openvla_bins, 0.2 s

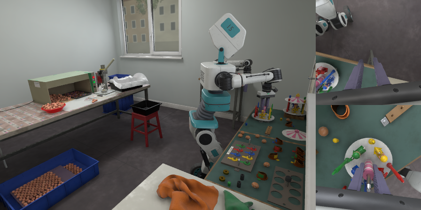R 884 45 1619, 4 94 33, -99 8 -11, 24. L 835 -143 1856, 4 95 32, 22 -32 92, 29. Base. Camera 1448, -4 -94 -33

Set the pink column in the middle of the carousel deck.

128 128 128 128 128 128 0 128 128 128 128 128 128 57 128 128 128
